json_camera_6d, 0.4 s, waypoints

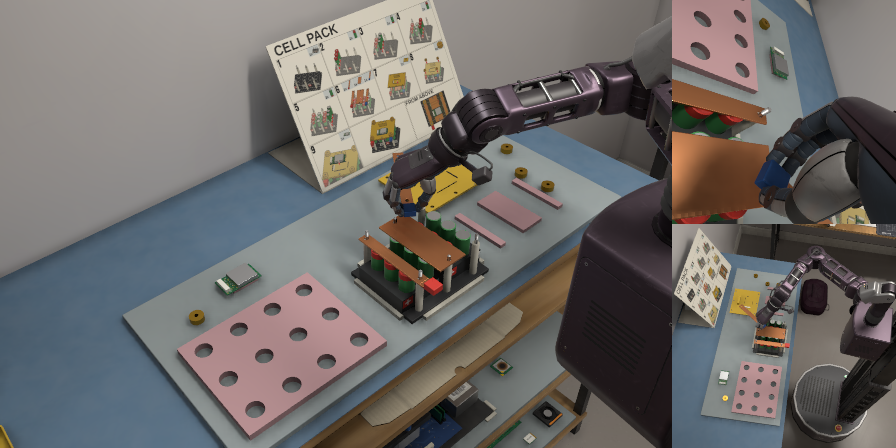R 120 -27 1139, 2 66 75, -100 5 -2, 14, tips 12 26 104, 20 53 105, 5 53 105, -8 36 47, -18 35 43. Base. Camera 1708, -4 -76 -65
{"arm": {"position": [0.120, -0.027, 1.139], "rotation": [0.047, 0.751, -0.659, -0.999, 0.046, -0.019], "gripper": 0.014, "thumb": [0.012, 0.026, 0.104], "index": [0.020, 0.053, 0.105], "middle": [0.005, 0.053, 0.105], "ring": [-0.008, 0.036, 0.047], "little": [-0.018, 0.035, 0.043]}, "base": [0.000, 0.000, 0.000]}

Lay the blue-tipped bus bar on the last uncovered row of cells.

{"arm": {"position": [0.203, -0.007, 1.097], "rotation": [0.468, 0.691, -0.551, -0.883, 0.338, -0.327], "gripper": 0.000, "thumb": [0.015, 0.051, 0.093], "index": [0.018, 0.039, 0.100], "middle": [0.005, 0.040, 0.099], "ring": [-0.008, 0.035, 0.048], "little": [-0.018, 0.035, 0.043]}, "base": [0.000, 0.000, 0.000]}
